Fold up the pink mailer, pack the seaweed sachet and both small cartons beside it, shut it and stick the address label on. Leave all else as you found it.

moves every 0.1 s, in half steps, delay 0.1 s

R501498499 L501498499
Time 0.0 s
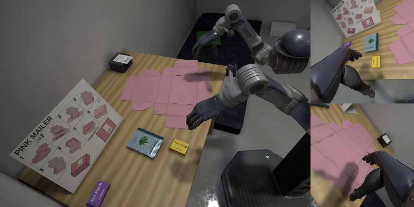C549 R550668474500600500400500500096t515488623i521606624m504606625r487607622l472604602e626674469 L529656358500600500600500500096t515512623i521394624m504394625r487393622l472396602e610655373

Lt500501499i500498499
Lt500508497i500491496m500495498r500498499
L503500497t499515492i500484491m500490494r500492495l499495497
R503498497 Lt501520487i500478485m500481487r500483489l499489492
Lt502517486m500481486r500481487l498482484
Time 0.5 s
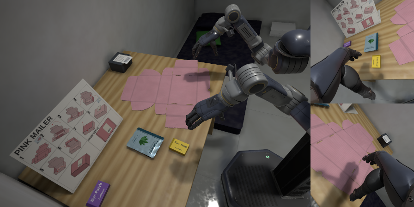C549 R550668474500600500400500500096t515488623i521606624m504606625r487607622l472604602e626674469 L529656358500600500600500500096t515519620i521389622m504389623r487391620l472395602e610655373

Lt500510491i500490490r500488491l499487487
Lt499504495i500495494m500493494r500493494
Lr500495496l499496495
Lm500499499l499497496
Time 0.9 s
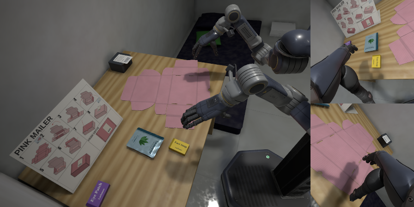C549 R550668474500600500400500500096t515488623i521606624m504606625r487607622l472604602e626674469 L529656358500600500600500500096t515536607i521371608m504370609r487373608l471379589e610655373

Rt500499499i500502499 Lr500498498
Rt500492497i500509496m500505498r500503499 Ll499497496
Rt498485492i500517490m500513493r500510495l499505497
Rt499480487i500522484m500520486r500516490l499511492
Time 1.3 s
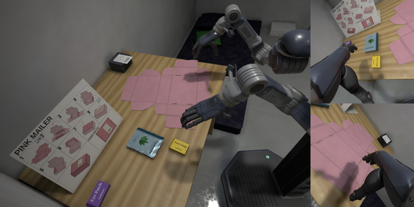C549 R550668474500600500400500500096t515486622i521606624m504607625r487607621l472604602e626674469 L529656358500600500600500500096t515536606i521370607m504369608r487369605l470378588e610655373

Rt501483486i500517486m500515488r500517488l498518484
Rt500491491i500510490m500510491r500511491l499513487
Rt501496495i500505495m500506495r500507493
Rr500505495l499504495
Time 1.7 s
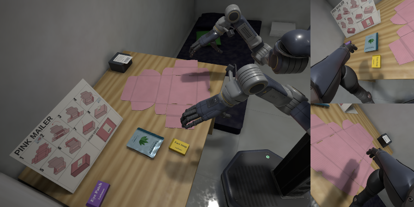C549 R550668474500600500400500500096t515465608i521628609m504626611r487625610l470620589e626674469 L529656358500600500600500500096t515536606i521370607m504369608r487369604l470377586e610655373

hold
R501494499 L501494499
R501482499r500501499l499503496e500484500 L501482499e500484500
R501466499e501468499 L503466497e501468499
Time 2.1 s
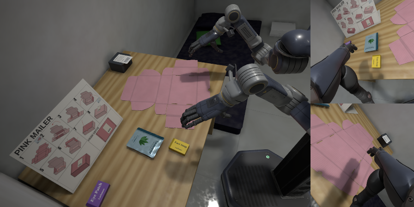C549 R550668474500600500400500500096t515464606i521630607m504630609r487630605l470622587e626674470 L529655358500600500600500500096t515536606i521370607m504369608r487369604l470377586e610655373

R503454497e500456500 L503454497e500456500
R503446497e499452504 L503448497e499452501
R501448499e499452504 L503450497e497454500
R501454499e500456500 L501456499e500458500
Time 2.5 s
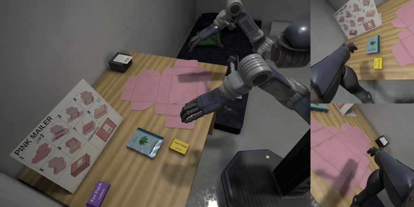C549 R550658474500600500400500500096t515464606i521630607m504630609r487631604l470623586e625665470 L529646358500600500600500500096t515536606i521370607m504369608r487369604l470377586e609645374

R503456497e500458500 L501456499e500458500
R503458497e500462500 L503458497e500460500
R503462497e501464499 L503462497e500462500
R503464497e501466496 L503466497e503464500
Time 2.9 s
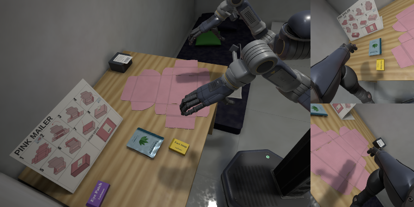C549 R550649474500600500400500500096t515464606i521630607m504630609r487631604l470623586e625655470 L529636358500600500600500500096t515536606i521370607m504369608r487369604l470377586e609636374

R501474499e501472493 L501474499e506472497
R501488499
L503498497
hold
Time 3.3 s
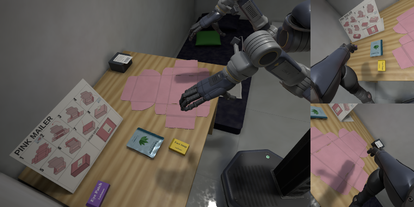C549 R550643474500600500400500500096t515464606i521630607m504630609r487631604l470623586e626649469 L529631358500600500600500500096t515536606i521370607m504369608r487369604l470377586e610630373

hold
hold
B500499499
B498494492
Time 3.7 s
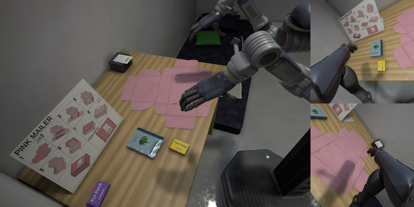C549 R550643474500600500400500500096t515464606i521630607m504630609r487631604l470623586e626649469 L529631358500600500600500500096t515536606i521370607m504369608r487369604l470377586e610630373

B495483478
B492471462
B489462449
B486455441
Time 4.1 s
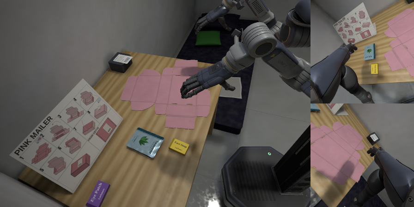C549 R563643489501600500400500509096t515464606i521630607m504630609r487631604l470623586e635649477 L532631375500600500600500492096t515536606i521370607m504369608r487369604l470377586e613630382

B485451436
B485451435
B486455439
B487461447
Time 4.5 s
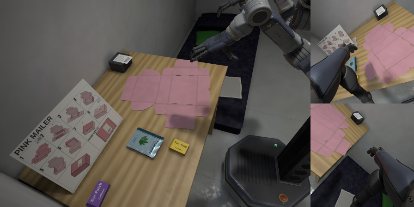C549 R594644520500600499403500526096t515464606i521630607m504630609r487631604l470623586e666649495 L545631414500600499597500474096t515536606i521370607m504369608r487369604l470377586e626630407

B490469459
B494480473
B498491488
hold
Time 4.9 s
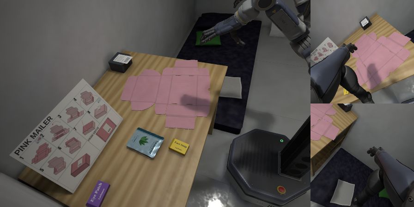C549 R623644539500600499408500539096t515464606i521630607m504630609r487631604l470623586e689649504 L559630440500600499592500462096t515536606i521370607m504369608r487369604l470377586e638630422

hold
hold
hold
hold
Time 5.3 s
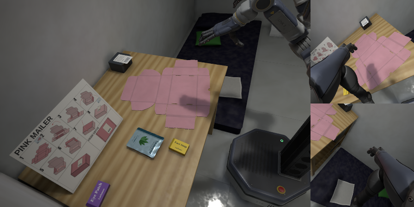C549 R621643537500600500408500538096t515464606i521630607m504630609r487631604l470623586e690649505 L558631438500600500592500462096t515536606i521370607m504369608r487369604l470377586e638630422

hold
hold
hold
R501498496 E507499
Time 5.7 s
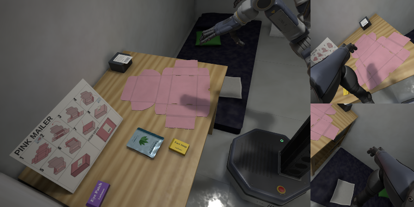C549 R621643538500600500408500538096t515464606i521630607m504630609r487631604l470623586e690649505 L558631439500600500592500462096t515536606i521370607m504369608r487369604l470377586e638630422

E528496
E560492
E593487
E616484
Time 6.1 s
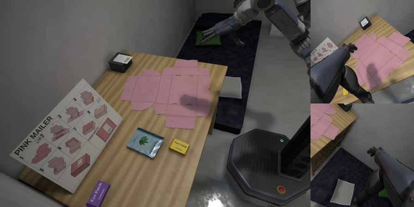C549 R622643538500600500408500538096t515464606i521630607m504630609r487631604l470623586e690649504 L558631439500600500592500462096t515536606i521370607m504369608r487369604l470377586e638630422

E624483
E615484
E590488
E555493
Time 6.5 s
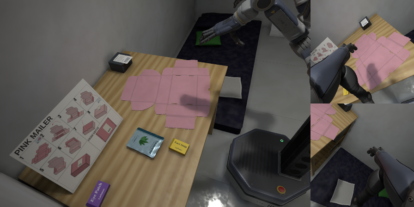C549 R622643538500600500408500538096t515464606i521630607m504630609r487631604l470623586e690649504 L558631439500600500592500462096t515536606i521370607m504369608r487369604l470377586e638630422

hold
hold
hold
hold
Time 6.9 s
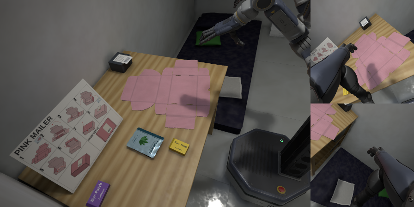C549 R622643538500600500408500538096t515464606i521630607m504630609r487631604l470623586e690649504 L558631439500600500592500462096t515536606i521370607m504369608r487369604l470377586e638630422

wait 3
L497498499
L488498498502498504500e487508501
L473496498501494508500e470520501
L458496498500490511500e458526502
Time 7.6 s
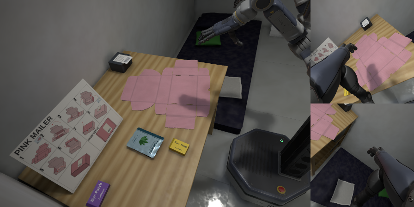C549 R622643538500600500408500538096t515464606i521630607m504630609r487631604l470623586e690649504 L556630439498600500593502463096t515536606i521370607m504369608r487369604l470377586e637631422

L447498498500488511500e446532501
L436502496501488513500e431540496
L426508494499486513500e422546489
L421516487496484512500e416550481
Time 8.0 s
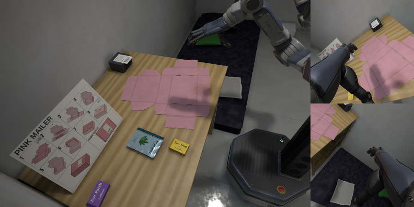C549 R622643538500600500408500538096t515464606i521630607m504630609r487631604l470623586e690649505 L543631439489599499595510472096t515536606i521370607m504369608r487369604l470377586e625638422

R501498497 L417528482496484512500e414554471
L414544475495486509500e414556460
L415558468493486505500e416556448
L420572458492484501500e423554439
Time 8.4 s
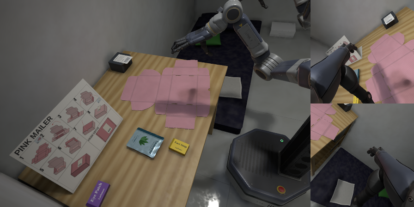C549 R622643538500600500408500538096t515464606i521630607m504630609r487631604l470623586e690649505 L523638435483598492597516482096t515536606i521370607m504369608r487369604l470377586e606649416

L425586449492482497500e433552432
L434594441492484492500e442548429
L446600433493484488500e453544429
L458602431495484487500e466538429
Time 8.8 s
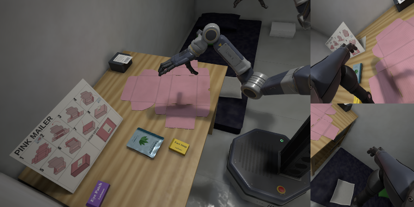C549 R622643538500600500408500538096t515464606i521630607m504630609r487631604l470623586e690649504 L507658423488598483599511494096t515536606i521370607m504369608r487369604l470377586e590661401

L470598432495484487500e477534434
L480588437496486486500e485528443
L488576444497488488500e490522454
L494560455498490490500e495516463
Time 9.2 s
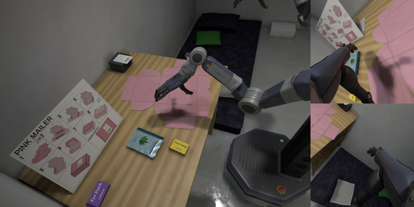C549 R622643538500600500408500538096t515464606i521630607m504630609r487631604l470623586e690649504 L502680409501598479600500506096t515536606i521370607m504369608r487369604l470377586e584669387

L500542468500492494500e497510473
L501522480500496496500
L502508490
hold
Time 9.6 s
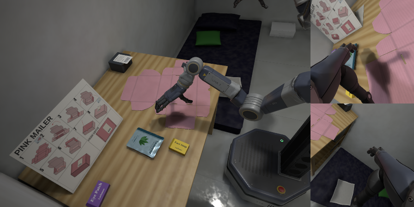C549 R622643538500600500408500538096t515464606i521630607m504630609r487631604l470623586e690649504 L501688403507597479599495510096t515536606i521370607m504369608r487369604l470377586e584671380

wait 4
L501498497
hold
hold
hold
R501500497
R499504498498502501500
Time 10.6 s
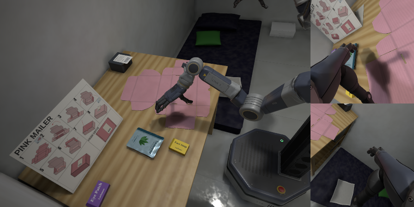C549 R622643538500600500408500538096t515464606i521630607m504630609r487631604l470623586e690649504 L501688403507597479599495510096t515536606i521370607m504369608r487369604l470377586e584671380

R497510497497504503500e504506494
R495518498493508505500e509508490
R493524499492510506500e511510485
R490530498490510508500e511514480 L501498497
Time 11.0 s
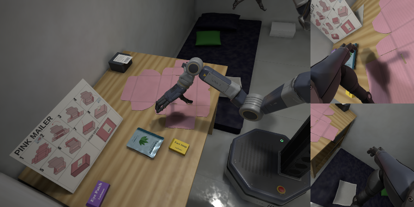C549 R620647538497600496409499542096t515464606i521630607m504630609r487631604l470623586e691651503 L501688403507597479599495510096t515536606i521370607m504369608r487369604l470377586e584671380

R488536496489512511500e512518478
R485540495488516512500e515520472
R482544492485518515500e515520468
R478550489483520516500e513524464
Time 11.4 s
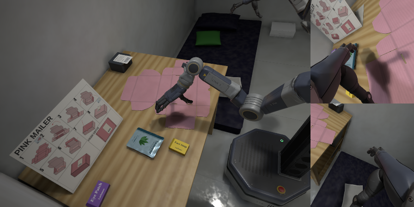C549 R617656537488598487415497552096t515464606i521630607m504630609r487631604l470623586e694654498 L501688403507597479599495510096t515536606i521370607m504369608r487369604l470377586e584671380

R475554487482522518500e512526460
R472556484481522521500e512528456
R470558480479522522500e508530451
R466560475478524524500e504534446
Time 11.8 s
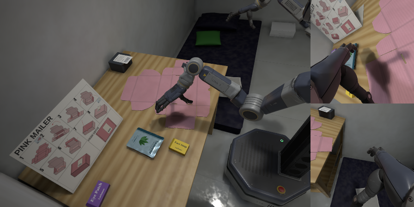C549 R610668534471593475425494566096t515464606i521630607m504630609r487631604l470623586e697660489 L501688403507597479599495510096t515536606i521370607m504369608r487369604l470377586e584671380

R461560473480524525500e498538438
R457560468487520525500e487544432
R454556467497514523500e474548426
R452548468508508518500e461548427
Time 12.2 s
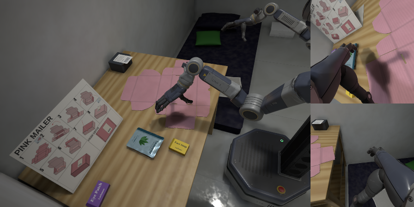C549 R600682528450581470438491578096t515464606i521630607m504630609r487631604l470623586e696668475 L501688403507597479599495510096t515536606i521370607m504369608r487369604l470377586e584671380

R451536471518504512500e450544432
R449524476526502506500e439540436
R445510482534500503500e430536440
R442494490538498504500e421530444
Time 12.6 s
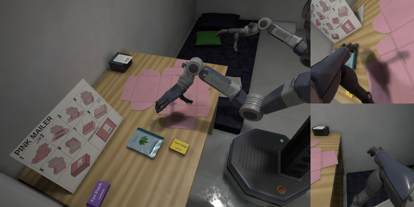C549 R588689523442580484442473577096t515464606i521630607m504630609r487631604l470623586e685678459 L501688403507597479599495510096t515536606i521370607m504369608r487369604l470377586e584671380

R440478497542498502500e413524452
R437462504546500501500e408518456
R437446509546502501500e402512463
R436436513544504501500e400504472
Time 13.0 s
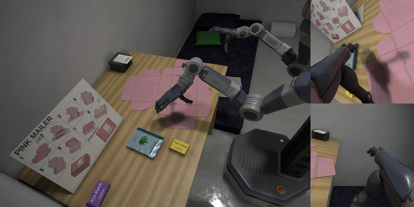C549 R573683525441580511442449563096t515464606i521630607m504630609r487631604l470623586e667684448 L501688403507597479599495510096t515536606i521370607m504369608r487369604l470377586e584671380

R430436514539502501500e399496481
R421442509532498498500e397490493
R406454493520490496500e402482504
R389468477508482494500e407476515
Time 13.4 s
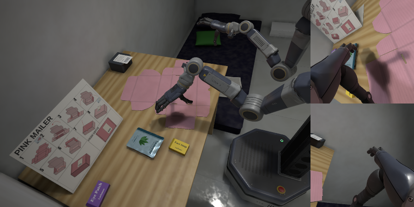C549 R556670528442575531441435547096t515464606i521630607m504630609r487631604l470623586e644683444 L501688403507597479599495510096t515536606i521370607m504369608r487369604l470377586e584671380

R374482457501472491500e411472526
R372496442495464487500e421470533
R382504434493460483500e433466541
R401506433492462480500e441466546
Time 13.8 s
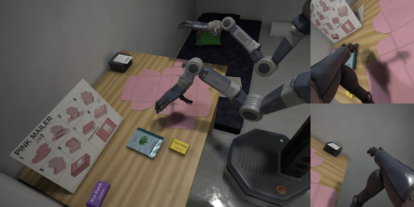C549 R528667518443580518426440532096t515464606i521630607m504630609r487631604l470623586e624677449 L501688403507597479599495510096t515536606i521370607m504369608r487369604l470377586e584672380

R421508440495464476500e449466549
R440510454497466473500e455464553
R456512466499470472500e461462553
R474514478501476471500e469462552
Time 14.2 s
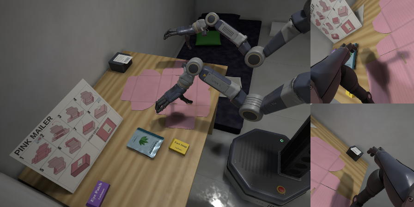C549 R512669506457590503410457510096t515464606i521630607m504630609r487631604l470623586e612669460 L501688403507597479599495510096t515536606i521370607m504369608r487369604l470377586e584672380

R488516492506480472500e478462550
R498514505507484471500e481462549
R507514512506488472500e482464546
R515514520506492474500e488468544
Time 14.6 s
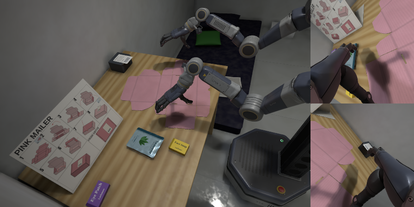C549 R510672506479598502402479495096t515464606i521630607m504630609r487631604l470623586e606661472 L501688403507597479599495510096t515536606i521370607m504369608r487369604l470377586e584671380

R517512525507494475500e491468541
R520508527506496478500e492470534
R521506526505496481500e494474528
R521506524504498483500e497478525
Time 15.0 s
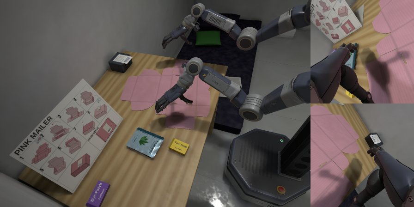C549 R514675512497600506400498491096t515464606i521630607m504630609r487631604l470623586e605654480 L501688403507597479599495510096t515536606i521370607m504369608r487369604l470377586e584672380

R518504518504500488500e499482518
R514502512503500492500e497486514
R509498507502500495500
R505498502
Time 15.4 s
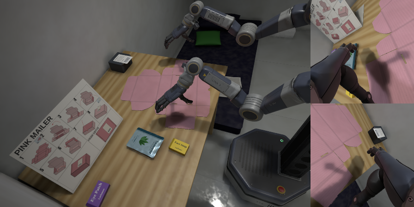C549 R518677516506599509401507490096t515464606i521630607m504630609r487631604l470623586e605651485 L501688403507597479599495510096t515536606i521370607m504369608r487369604l470377586e584671380

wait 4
R503498497
hold
R503498497
hold
hold
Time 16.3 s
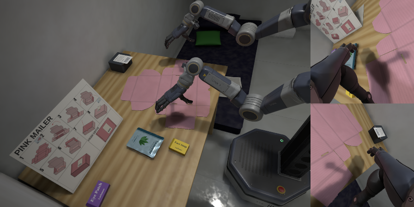C549 R518676516507599509401508490096t515464606i521630607m504630609r487631604l470623586e605651485 L501688403507597479599495510096t515536606i521370607m504369608r487369604l470377586e584672380

R499532498t500502502i500497503m500497502r500498502l501497504 L498512496t500498502i500503502m500503502r500503502l501503504
R497564499t500509508i500488509m500489509r500489509l502489510 L496526495501498502500t500491508i500511509m500511509r500511509l502511510
R495570498t500512509i500487510m500488509r500488510l502489511 L496534495t500488510i500512510m500512510r500512510l502512511
R492562497t500510508i500487509m500488509r500488509l501490509 L495532498t500490508i500511509m500512509r500511509l501510509
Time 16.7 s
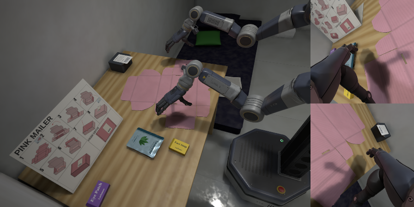C549 R518686516507599509401508490096t515469611i521623613m504624614r487625610l471616593e605653484 L501692402507597479599495511096t515531611i521376612m504376614r487375610l471384593e585672380

R492556497t500507505i500488508m500488508r500489508l500491507 L496532500t500493505i500512508m500512508r500512508l500509507
R494548496t500505503i500489507m500489507r500489507l500496503 L497532499t500495502i500512507m500512507r500512507l500505504
R497528497t500504502i500495503m500495503r500495503l500495503 L499520498t500496502i500506504m500505503r500505503l500504503
Rt500504502i500495502m500495502r500495503 Lt500496502i500505503m500505502r500505503
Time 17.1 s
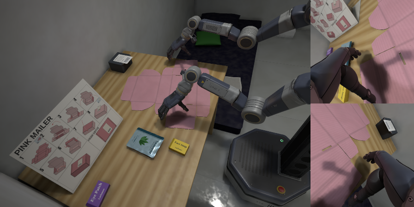C549 R515698516507599509401508490096t515479618i521609623m504609624r487611620l472607601e606654482 L499699402507597479599495511096t515521618i521391622m504391624r487390620l472394601e586673378

Rt500507504 Lt500494504
Rt500504502i500498501m500498501 Lt500496503i500502501m500501500
Rt500513503i500495501m500494501 Lt500492502i500507502m500504501r500501500
Rt500503502i500504499m500500501r500499500 Lt500499500i500501500m500500501
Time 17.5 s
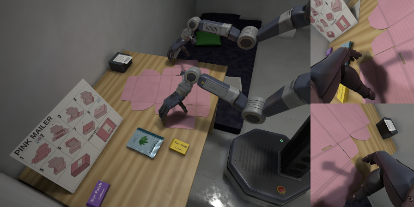C549 R515698516507599509401508490096t515485621i521602625m504606625r487608622l472604602e606654482 L499699402507598479599496511096t515516622i521394624m504393624r487393622l472395602e586674378

R499500498t500508502i500499500m500498500 L497498499t500495502i500501501m500499500
R497502497t500497500i500506498m500503500l501499501 L494500500t500500501i500497499m500499500
R495502498 L491502499
R493504499l501500500 L491502499
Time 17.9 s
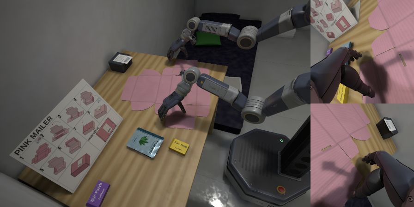C549 R515699516507599509401508490096t515491623i521604625m504605625r487607622l472604602e605654482 L498699403507598479599496511096t515512623i521396625m504393625r487393621l472395602e586673378

R492504497l500501500 L491500499
R495504498 L491500499
R499506498 L493502499
R501508497 L497506499
